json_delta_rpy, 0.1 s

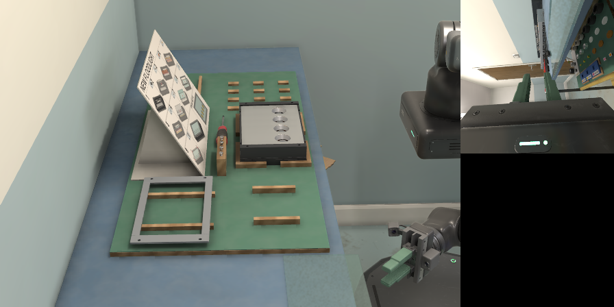R 340 621 47, 71 71 0, 0 0 -100, 24. Base. Camera 618 1711 932, 2 -87 -49, -100 -1 -3

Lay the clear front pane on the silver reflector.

{"arm": {"position": {"x": 0.5, "y": 0.7, "z": -1.9}, "grip": 0.19}}
